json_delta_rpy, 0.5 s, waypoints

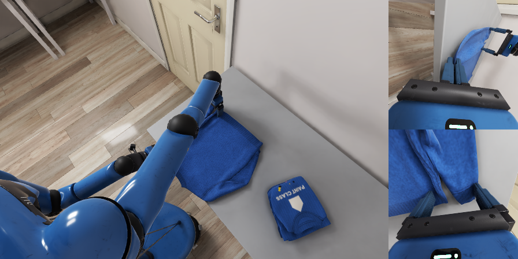R 713 -231 15, 0 0 -100, 55 83 0, 94. L 426 -92 27, 66 -43 -62, 52 -33 79, 7. Base. Camera 150 -413 985, 39 22 -90, 31 -95 -9

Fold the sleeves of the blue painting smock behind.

{"right": {"position": {"x": -2.4, "y": -3.5, "z": -1.5}, "rotation": {"roll": 0.0, "pitch": 0.1, "yaw": 0.0}, "grip": 0.89}, "left": {"position": {"x": 0.2, "y": 0.0, "z": -0.1}, "grip": 0.06}}
